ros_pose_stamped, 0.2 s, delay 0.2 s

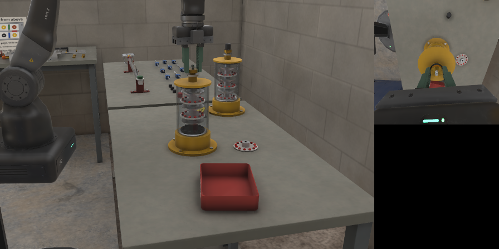R 568 7 252, 0 0 -100, 95 33 0, 29. Base. Camera 527 -1110 475, 2 94 -34, 100 -2 0
pose: {position: {x: 0.5683, y: 0.0072, z: 0.2515}, orientation: {x: 0.580, y: 0.815, z: 0.000, w: 0.000}}
gripper: {position: 0.0289}
base: {forward: 0.0000, left: 0.0000, turn_left: 0.000}

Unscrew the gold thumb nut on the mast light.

pose: {position: {x: 0.5685, y: 0.0069, z: 0.2519}, orientation: {x: 0.197, y: 0.980, z: -0.001, w: 0.000}}
gripper: {position: 0.0184}
base: {forward: -0.0001, left: -0.0001, turn_left: 0.000}
